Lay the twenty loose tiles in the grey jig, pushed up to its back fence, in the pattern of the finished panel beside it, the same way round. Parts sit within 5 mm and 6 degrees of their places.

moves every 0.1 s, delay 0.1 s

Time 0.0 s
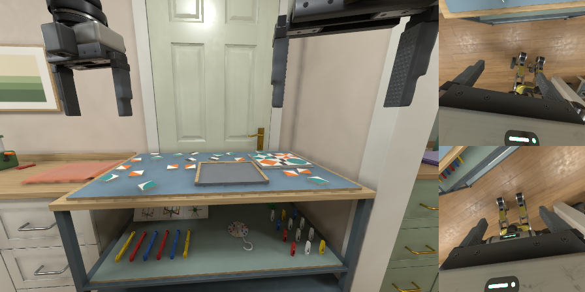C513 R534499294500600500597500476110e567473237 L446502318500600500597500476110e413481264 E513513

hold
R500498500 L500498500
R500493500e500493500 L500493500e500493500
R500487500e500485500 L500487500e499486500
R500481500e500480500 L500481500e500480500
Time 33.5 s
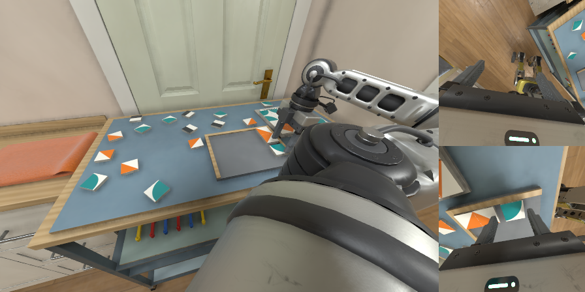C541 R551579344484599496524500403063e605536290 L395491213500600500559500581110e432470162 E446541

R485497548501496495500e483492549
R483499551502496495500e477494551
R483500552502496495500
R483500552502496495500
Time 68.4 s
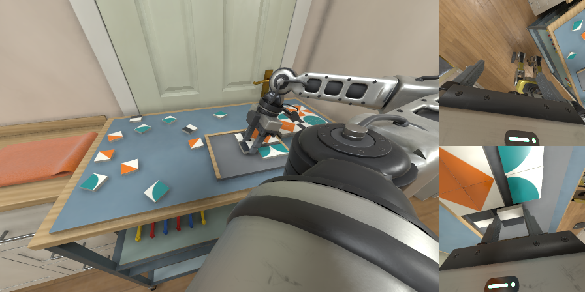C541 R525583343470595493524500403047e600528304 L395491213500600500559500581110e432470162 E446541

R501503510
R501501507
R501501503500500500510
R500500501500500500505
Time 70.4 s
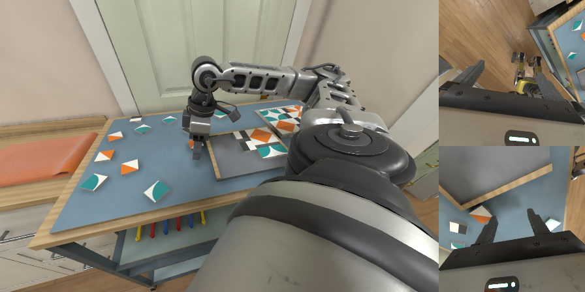C541 R481577332482598499505500400063e565533342 L395491213500600500559500581110e432470162 E446541

R450500484500506497500
R450500484500506496500e435502510
R450500484500506496500
R450500484500506497500
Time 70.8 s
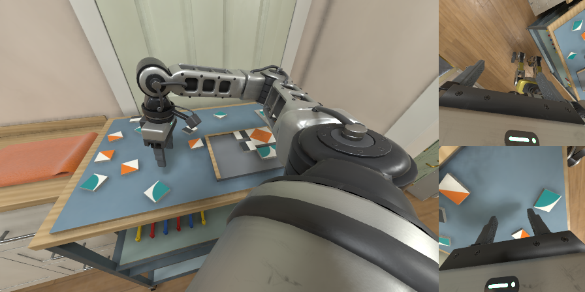C541 R459577326488599501496500400063e536536349 L395491213500600500559500581110e432470162 E446541

R451500484500506497500
R451500484500506497500
R450500484500506496500
R450500485499506497500
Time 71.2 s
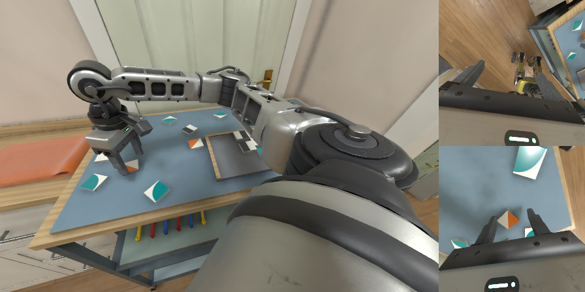C541 R438577319494600501487500401063e510536346 L395491213500600500559500581110e432470162 E446541

R451501485499506497500
R455507486500505497500
R460513487500504498500
R475514492500502499500
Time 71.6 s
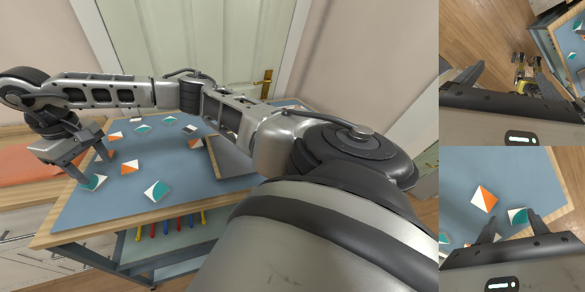C541 R417579312500600501478501402063e488534335 L395491213500600500559500581110e432470162 E446541

R491513498
R499508501
hold
hold
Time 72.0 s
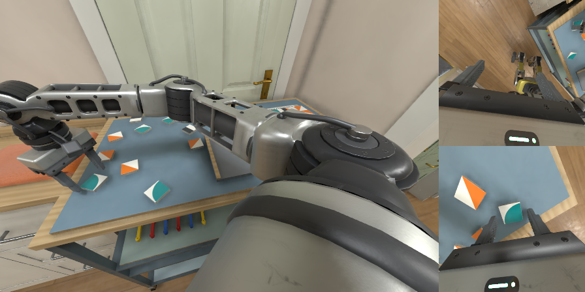C541 R413583311500600501477501403063e482536330 L395491213500600500559500581110e432470162 E446541

hold
hold
R500508501499500500500
R499515502
R499515502
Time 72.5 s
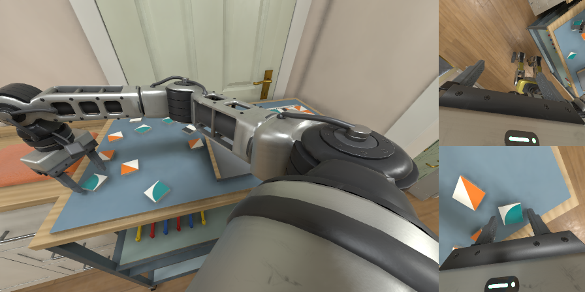C541 R413585312500600500477500403063e482537331 L395491213500600500559500581110e432470162 E446541

R499510501
R500506500
hold
hold
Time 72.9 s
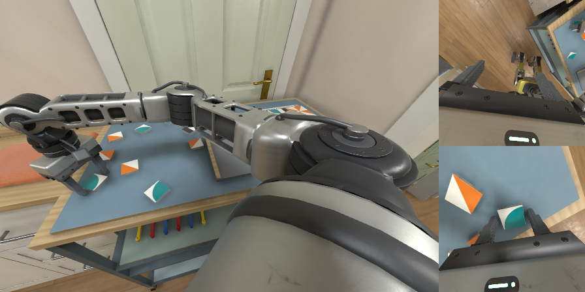C541 R413589312500600500477500403063e482539330 L395491213500600500559500581110e432470162 E446541

R500500500500501500479
hold
hold
hold
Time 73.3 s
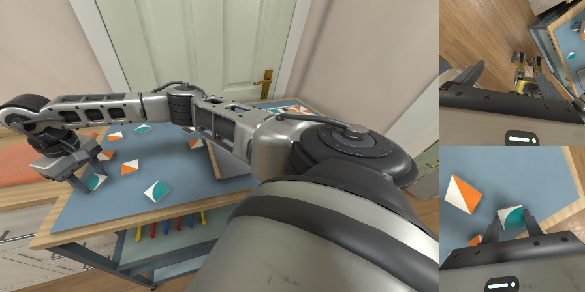C541 R413589312500600500476500403047e482539330 L395491213500600500559500581110e432470162 E446541

R500498500500500500490
R500488500
R502478500
R510475504500498500500
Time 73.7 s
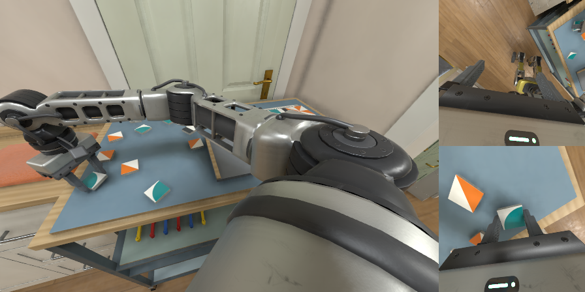C541 R413586312500600500476500403047e482538330 L395491213500600500559500581110e432470162 E446541

R520478509500497500500
R533485514500495500500
R543492518500494500500
R547496521499494500500
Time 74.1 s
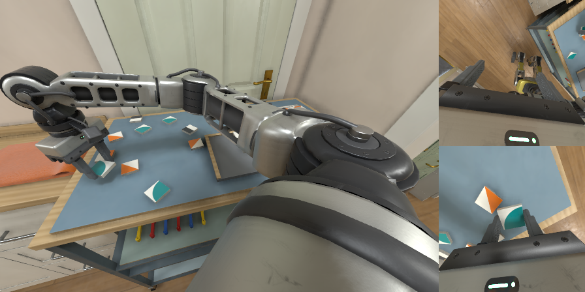C541 R423578316499600500482500402047e489535336 L395491213500600500559500581110e432470162 E446541

R548499521499493499500
R548501521500493499500
R548501520500493499500
R548500520500493499500
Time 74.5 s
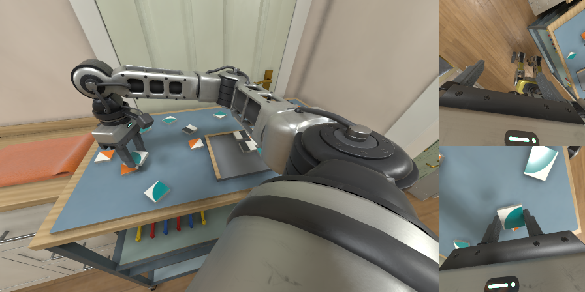C541 R444578325499600500492500400047e509536346 L395491213500600500559500581110e432470162 E446541

R548500521500494499500
R548500521500494500500
R548500520500493500500
R548500520500493499500
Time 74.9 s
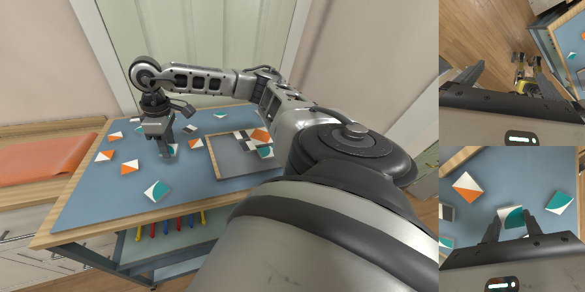C541 R465577334499600500502500400047e532536350 L395491213500600500559500581110e432470162 E446541

R548500521500493499500
R548500521500494500500
R547500520500494500500
R547500520500493499500
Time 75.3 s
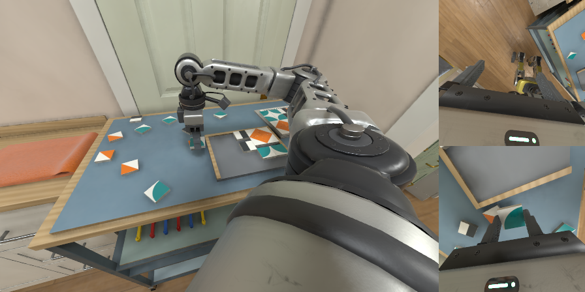C541 R486578343499600500512500401047e555534346 L395491213500600500559500581110e432470162 E446541

R547500521500493499500
R546500520500494500500
R541502518500494500500
R526505511
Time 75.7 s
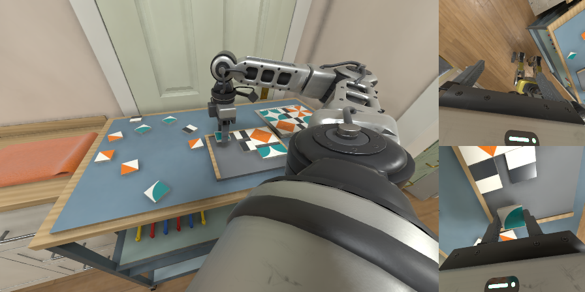C541 R506578352500600500521500402047e574531336 L395491213500600500559500581110e432470162 E446541

R510507504501499500505
R502506501
hold
hold
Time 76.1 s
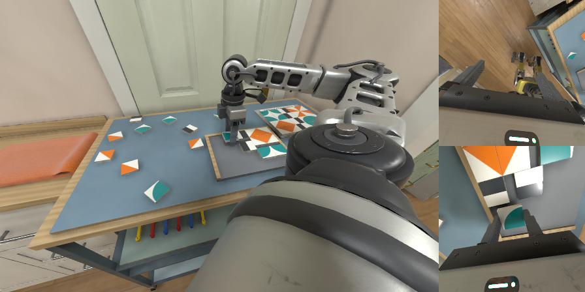C541 R511580354500600501524501403047e580530332 L395491213500600500559500581110e432470162 E446541

hold
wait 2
R498506500499500500500
R497511500
R498512501
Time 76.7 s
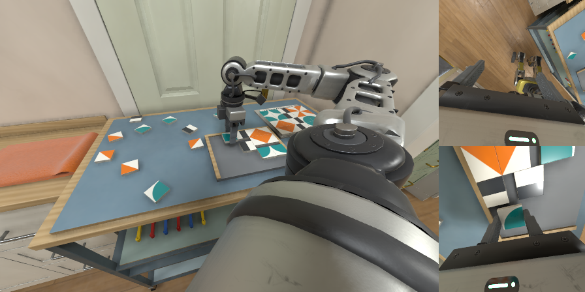C541 R511582354500600500524500403047e580530332 L395491213500600500559500581110e432470162 E446541

R500508501
R502505502
R503503502e503504500
R503501502
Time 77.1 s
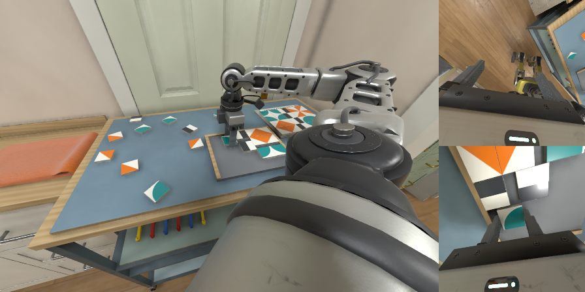C541 R511585354500600500524500403047e579530332 L395491213500600500559500581110e432470162 E446541

R501500501500500500510
R500500500499500500505
hold
hold
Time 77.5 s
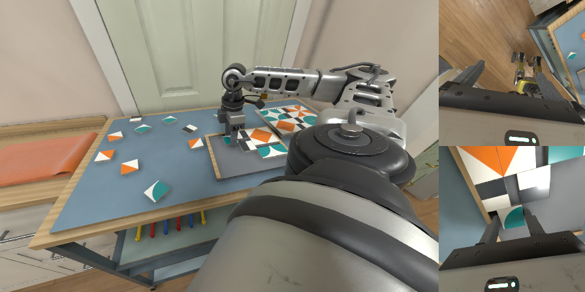C541 R511585355499600499523499403052e580531332 L395491213500600500559500581110e432470162 E446541

R500498500
R500490500
R500482502501501500511
R498482513501507500500
